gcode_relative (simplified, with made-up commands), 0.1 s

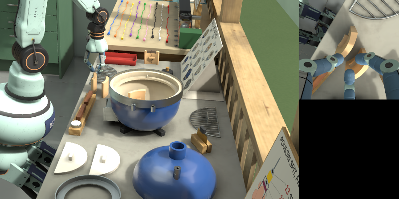R 209 162 112, 0 0 -100, 100 9 0, 22, tips 0 -19 147, 17 10 147, -16 10 146. Base. Camera 482 -1634 901, -1 89 -46, 100 5 6

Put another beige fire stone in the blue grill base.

G91 G1 X-0.8 Y1.4 Z-2.7 A0.0 B0.0 C-0.7 S22.1
